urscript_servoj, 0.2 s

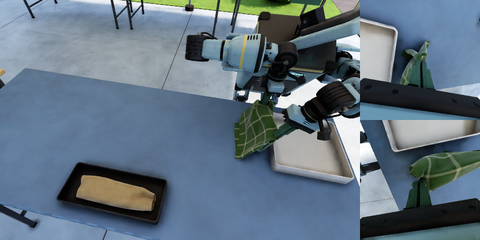R joints 153 36 -88 116 120 -96 -8, 397 -126 177, 0 1 -100, 100 0 0, 3. L joints 140 2 -85 62 114 -83 63, 561 -93 176, 0 -38 -92, 1 -92 38, 2. Torso joints 318. Base. Camera 1047 -391 750, -64 -8 -76, -16 99 3
servoj([2.6697, 0.6318, -1.5436, 2.0196, 2.0984, -1.6768, -0.1479]) # right
rq_move(249) # right
servoj([2.4480, 0.0402, -1.4846, 1.0843, 1.9824, -1.4489, 1.1033]) # left
rq_move(250) # left
set_torso([0.318])
set_base([0.000, 0.000, 0.0000])

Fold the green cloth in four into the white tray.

servoj([2.6696, 0.6342, -1.5434, 2.0207, 2.0995, -1.6774, -0.1482]) # right
servoj([2.4483, 0.0385, -1.4846, 1.0829, 1.9818, -1.4483, 1.1034]) # left
rq_move(255) # left
set_base([0.002, 0.023, -0.0017])
